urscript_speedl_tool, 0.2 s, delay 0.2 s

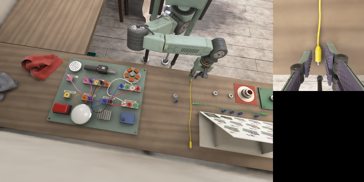R 378 726 372, -1 100 -6, -99 0 15, 23. Base. Camera 772, 4 94 35, 100 -4 0

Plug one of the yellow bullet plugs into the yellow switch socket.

speedl(in_tool([-0.001, 0.000, 0.050, 0.00, -0.01, 0.00]), a=5)
rq_move(207)
set_base([0.000, 0.000, 0.00])
